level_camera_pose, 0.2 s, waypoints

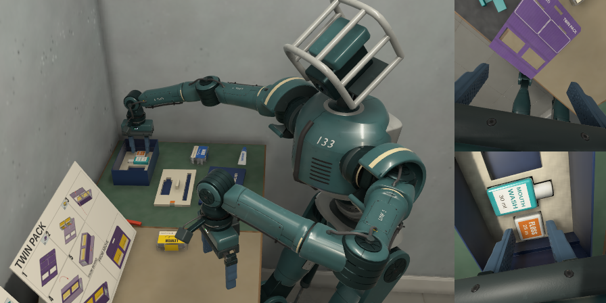R -348 1023 1629, 0 100 0, -100 0 6, 44. L -32 804 802, 0 100 0, -43 0 90, 110. Base. Camera 1061, -1 54 84, 100 2 0
R413756657500600500400500506044 L492701451500600500457500590110 B500500500

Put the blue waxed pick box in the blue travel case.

R413747657500600500400500507044
